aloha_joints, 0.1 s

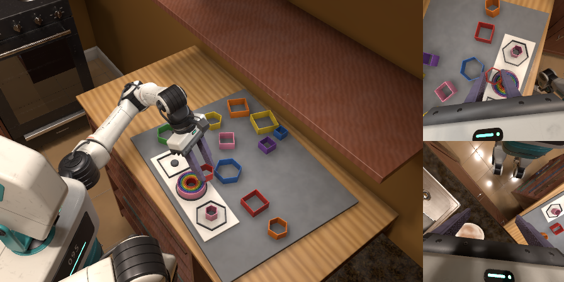R joints 159 9 -139 59 -21 109 -149, 418 -139 1173, 0 0 -100, 0 100 0, 128. L joints 99 80 -58 119 -76 104 23, 388 347 991, 35 -12 -93, -33 -94 -1, 42. Torso joints 211. Base. Camera 553 -322 1911, -14 64 -75, 98 21 0
[1.734, 1.398, -1.018, 2.081, -1.330, 1.823, 0.410, 0.33, 2.775, 0.151, -2.420, 1.034, -0.371, 1.897, -2.605, 1.00, 0.211, 0.000, 0.000, 0.000]

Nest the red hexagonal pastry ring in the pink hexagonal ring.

[1.769, 1.240, -1.071, 2.091, -1.365, 1.807, 0.593, 0.31, 2.775, 0.152, -2.420, 1.036, -0.370, 1.895, -2.604, 1.00, 0.212, 0.000, 0.000, 0.000]
